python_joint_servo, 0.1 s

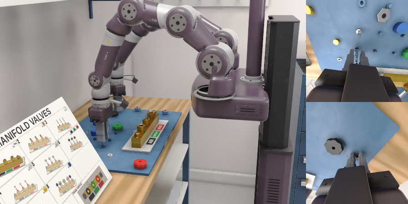R joints 8 61 15 67 0 37 -50, 551 -261 25, 0 0 -100, 66 -75 0, 15. L joints -6 42 24 90 0 24 1, 468 147 52, 0 0 -100, -9 -100 0, 20. Torso joints 797. Base. Camera -32 1356 590, 23 -93 -30, -97 -24 -2
right.servo_j([0.147, 1.060, 0.259, 1.169, 0.003, 0.649, -0.869])
right.gripper.move(0.015)
left.servo_j([-0.102, 0.731, 0.427, 1.566, -0.003, 0.414, 0.011])
left.gripper.move(0.020)
torso.move(0.797)
base.move(0.000, 0.000, 0.000)

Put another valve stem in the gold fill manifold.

right.gripper.move(0.011)
left.servo_j([-0.101, 0.732, 0.426, 1.565, -0.004, 0.416, 0.002])
left.gripper.move(0.003)
